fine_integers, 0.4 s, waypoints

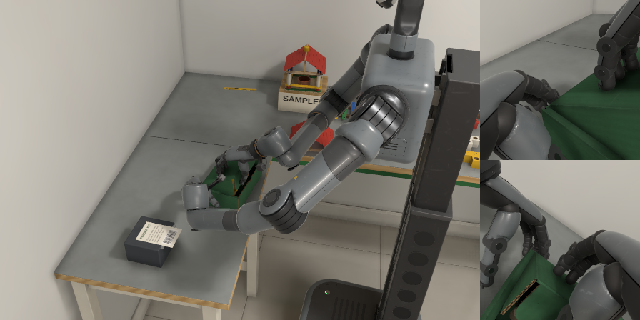R 496 43 106, 21 -3 -98, 97 -10 21, 59, tips 16 8 124, 27 83 125, 6 84 124, -15 79 121. L 563 91 46, -24 -49 -84, -83 56 -8, 84, tips 17 4 124, 28 -97 124, 6 -97 125, -17 -97 121. Base. Camera 81 1265 1152, 24 -76 -61, -96 -30 -1
49589,4327,10644,22112,19879,2006,5855,1644,834,12397,2682,8276,12499,560,8402,12449,-1549,7937,12112,56306,9146,4606,12136,-23425,4584,8398,1666,365,12375,2817,-9685,12439,560,-9682,12465,-1709,-9710,12118,0,0,0

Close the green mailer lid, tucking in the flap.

48690,4393,9104,21879,19671,2425,4566,1655,1296,12401,2689,8248,12499,560,8235,12458,-1556,7921,12117,56283,9164,4612,12092,-23443,4591,8235,1680,356,12379,2817,-9185,12639,560,-9699,12465,-1684,-9729,12116,1,0,6
